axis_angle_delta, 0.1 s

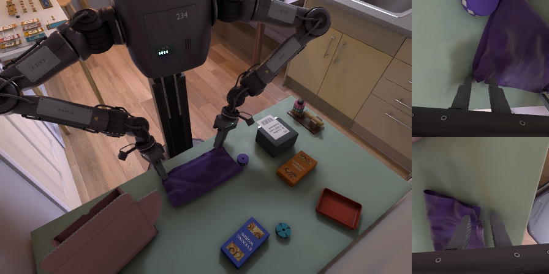R 346 -169 25, 44 15 -88, -84 -27 -47, 30. L 302 83 22, 24 -45 -86, 40 -76 51, 26. Base. Camera 847 -184 805, -59 23 -77, 40 92 -3

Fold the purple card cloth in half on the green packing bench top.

right position: 0.1 0.0 -0.2; rotation: 0.40 0.78 0.49 0.1; gripper: 1.6
left position: 0.3 -0.4 -0.1; rotation: -0.67 0.64 0.38 0.1; gripper: 1.6
base: 0.0 0.0 0.0
